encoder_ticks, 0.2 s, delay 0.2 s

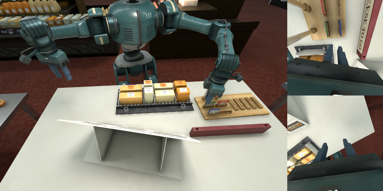R joints 113 95 -91 122 -80 109 -115, 300 -421 231, 0 1 -100, -60 -80 -1, 49. L joints 88 33 -90 72 89 -89 96, 566 213 119, 0 1 -100, 85 -53 -1, 16. Torso joints 416. Base. Camera 868 -210 595, -66 20 -73, 31 95 -2
3332,3132,1010,3436,1140,3288,742,49,3055,2428,1022,2866,3058,1034,3143,16,416,0,0,2048

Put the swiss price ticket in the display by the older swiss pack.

3332,3132,1010,3436,1141,3288,742,49,3024,2397,1029,2710,3039,1060,3235,16,416,0,0,2048
